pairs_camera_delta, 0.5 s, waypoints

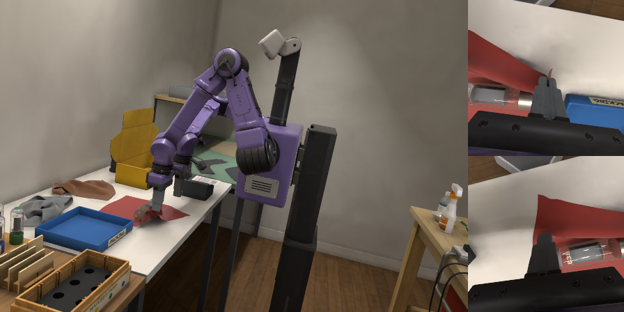R -215 142 1414, -17 96 22, -25 17 -95, 0. L -259 171 1249, -17 96 22, -25 17 -95, 2. Base. Camera 554, 17 -96 -22

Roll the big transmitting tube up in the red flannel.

R: position x=-2 y=-2 z=+0 rotation rx=+0.2 ry=+0.0 rz=-0.1 grip=+2 | L: position x=-1 y=-2 z=+0 rotation rx=-0.1 ry=+0.0 rz=+0.0 grip=+1 | base forward=+0 left=+0 turn_left=+0.0
